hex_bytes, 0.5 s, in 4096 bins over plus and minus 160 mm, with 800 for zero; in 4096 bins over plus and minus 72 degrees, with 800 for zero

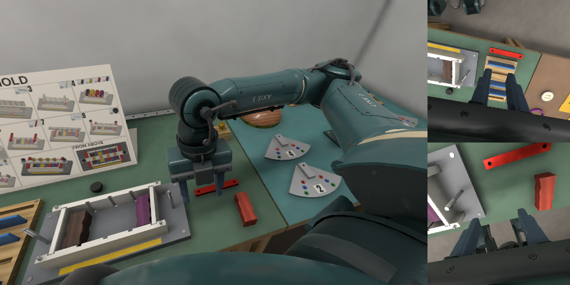R -24 352 211, 2 99 -12, 97 1 26, 60. L -420 223 4, 0 100 1, -96 0 -29, 24. Base. Camera 466, 0 69 72, 100 0 0

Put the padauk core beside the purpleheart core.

7BEC969C57FB6E782974B800800800800800800C8C800800800
